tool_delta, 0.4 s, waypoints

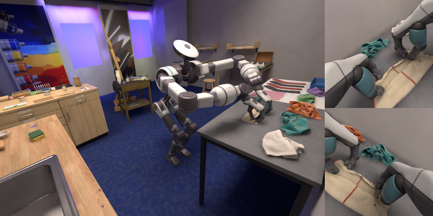R 649 587 993, 6 99 9, 74 1 -67, 3, tips 23 50 150, 30 71 153, 6 77 153. L 764 585 1102, -10 99 -4, -47 -1 88, 24, tips 21 -36 154, 30 -80 154, 6 -81 155. Base. Camera 1407, -3 41 91, 100 8 0

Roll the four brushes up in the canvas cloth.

R500493502499500500541t498474503i500518502m500515502 L500508504500500500522t500510500i500491501m500485501
